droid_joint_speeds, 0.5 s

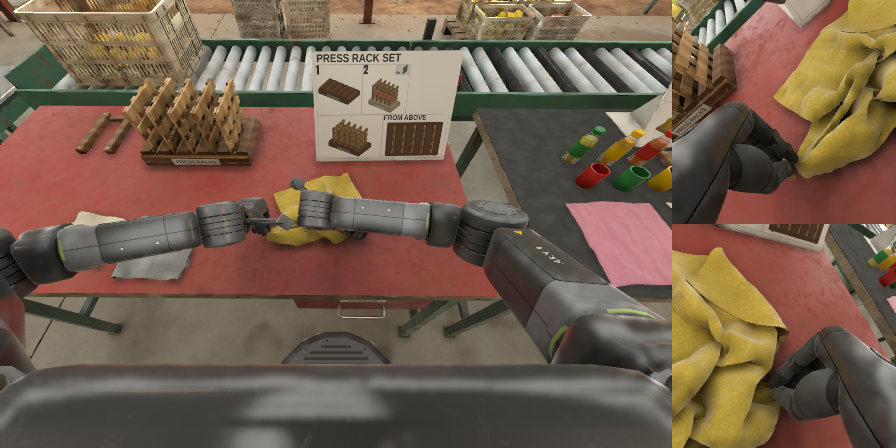R joints 57 9 -87 90 28 -111 128, 425 -33 815, 0 0 -100, 62 -79 0, 0, tips 13 40 124, 22 49 125, 4 49 125, -12 47 122, -28 49 109. L joints 56 53 -86 124 22 -74 82, 399 182 851, 0 0 -100, -100 -2 0, 0, tips 13 -43 124, 22 -51 126, 2 -50 126, -12 -47 122, -28 -49 109. Torso joints 338. Base. Head 0 57. Camera 66 2 1416, 53 0 -85, 0 -100 0

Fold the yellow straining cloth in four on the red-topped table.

[0.13, 0.13, -0.03, 0.27, 0.12, -0.07, -0.02, 1.00, 0.000, 0.000, 0.000, 0.000, 0.000, 0.000, 0.000, 0.000, 0.000, 0.000, 0.000, 0.000, 0.000, 0.000, 0.000, 0.04, 0.02, 0.03, 0.05, 0.07, -0.05, -0.02, 1.00, 0.000, 0.000, 0.000, 0.000, 0.000, 0.000, 0.000, 0.000, 0.000, 0.000, 0.000, 0.000, 0.000, 0.000, 0.000, 0.000, 0.000, 0.000, 0.000, 0.00, 0.00]
